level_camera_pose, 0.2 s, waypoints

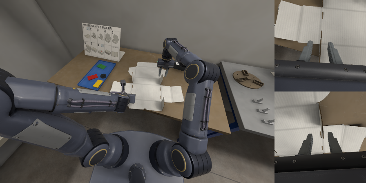R 200 512 525, -2 98 -21, 99 0 -10, 36. L -61 514 331, 6 76 65, 100 0 -10, 36. Base. Head 6 54. Camera 613, 0 82 58, 100 0 0
R550628381498598479599500490036 L485629333506576565600500490036 B500500500 E500500

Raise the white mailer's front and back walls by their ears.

R550633381497595471599500490024 L485633333507576564599500490024 B501500500
